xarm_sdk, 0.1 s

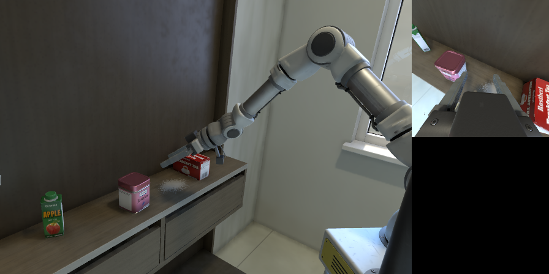R 505 494 131, 28 75 -60, 94 -35 0, 62. Camera -419 518 543, 93 -14 -33, -13 -99 7
arm.set_servo_cartesian([505.2, 493.7, 130.8, 179.9, -53.1, 69.4])
arm.set_gripper_position(656)

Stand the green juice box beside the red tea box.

arm.set_servo_cartesian([465.8, 539.0, 135.6, 180.0, -54.7, 78.3])
